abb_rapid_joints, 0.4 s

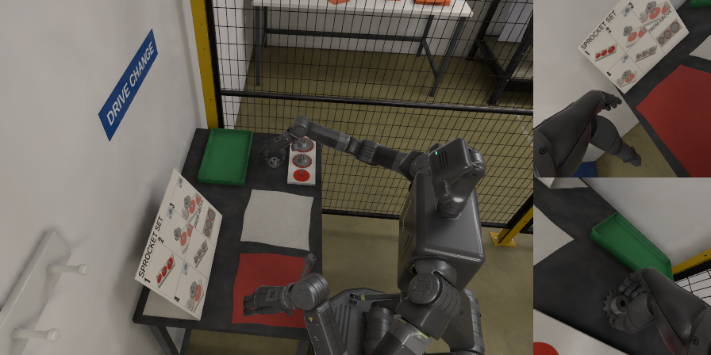R joints 44 44 -20 71 53 -68 -9, 594 -422 872, 0 1 -100, 99 17 0, 47, tips 15 16 124, 20 78 126, 4 77 125, -12 79 122, -28 80 109. L joints 42 54 -14 126 55 -102 38, 429 301 1029, 0 0 -100, -100 0 0, 96, tips 15 12 123, 21 -106 124, 4 -106 125, -13 -107 122, -28 -104 102. Torso joints 293. Base. Camera 335 728 2073, 16 -65 -75, -97 -26 1
T_ROB_R: MoveAbsJ [43.7,43.7,-19.8,71.4,53.4,-67.8,-9.2], vmax, fine, tool0;
T_ROB_R: g_MoveTo 46.7;
T_ROB_R: Set_thumb [14.9,15.8,124.3];
T_ROB_R: Set_index [20.5,77.5,125.7];
T_ROB_R: Set_middle [3.5,77.3,125.3];
T_ROB_R: Set_ring [-12.3,78.8,121.9];
T_ROB_R: Set_little [-27.6,80.4,109.5];
T_ROB_L: MoveAbsJ [41.6,54.2,-14.4,126.3,54.6,-102.5,37.8], vmax, fine, tool0;
T_ROB_L: g_MoveTo 96.0;
T_ROB_L: Set_thumb [15.0,12.0,123.1];
T_ROB_L: Set_index [21.1,-105.7,124.2];
T_ROB_L: Set_middle [4.0,-106.2,125.3];
T_ROB_L: Set_ring [-12.6,-106.9,121.5];
T_ROB_L: Set_little [-28.2,-104.4,102.2];
Set_torso [293.5];
Set_base [0.0,0.0,0.0];

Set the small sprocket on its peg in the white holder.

T_ROB_R: g_MoveTo 32.1;
T_ROB_R: Set_thumb [14.9,23.2,124.4];
T_ROB_R: Set_index [21.5,69.2,125.0];
T_ROB_R: Set_middle [3.5,68.5,125.3];
T_ROB_R: Set_ring [-12.3,69.0,122.0];
T_ROB_R: Set_little [-27.7,73.4,109.5];
